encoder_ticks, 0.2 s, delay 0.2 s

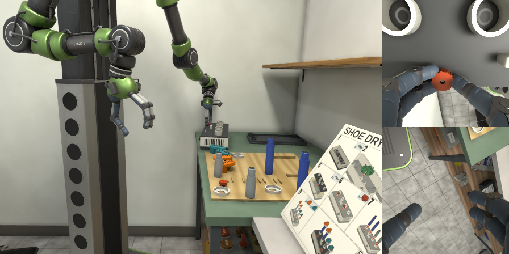R joints -1 -46 139 0 -111 1, 198 -218 240, 37 0 -93, 93 0 37, 60, tips 0 -39 145, 12 38 146, -12 38 146. L joints 81 26 47 11 -110 15, 168 657 93, 1 1 -100, 11 -99 -1, 14, tips 0 15 144, 12 -17 146, -12 -17 146. Torso joints 839. Base. Camera 585 -866 396, -32 93 -21, 94 33 1
2039,1527,3628,2052,781,2057,60,0,-39,145,12,38,146,-12,38,146,2970,2339,2578,2168,792,2221,14,0,15,144,12,-17,146,-12,-17,146,839,0,0,2048

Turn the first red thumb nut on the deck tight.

2043,1528,3628,2050,781,2053,60,0,-40,145,12,37,146,-12,37,146,2886,2313,2621,1786,833,1642,0,0,-6,134,12,-1,139,-12,4,138,839,0,0,2048
